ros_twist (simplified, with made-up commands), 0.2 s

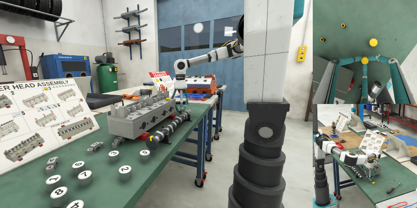R 437 -371 802, 0 0 -100, -100 0 0, 20, tips 0 -17 199, 15 8 199, -13 7 199. Base. Camera 42 538 1083, 53 -82 -23, -84 -53 -4

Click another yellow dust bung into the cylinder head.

twist: {linear: {x: 0.000, y: -0.003, z: 0.031}, angular: {x: 0.00, y: 0.00, z: 0.00}}
gripper: {position: 0.002}
thumb: {thumb_x: 0.000, thumb_y: 0.046, thumb_z: -0.020}
index: {index_x: -0.055, index_y: -0.030, index_z: -0.028}
middle: {middle_x: 0.052, middle_y: -0.027, middle_z: -0.026}
cmd_vel: {linear: {x: 0.000, y: 0.000}, angular: {z: 0.00}}
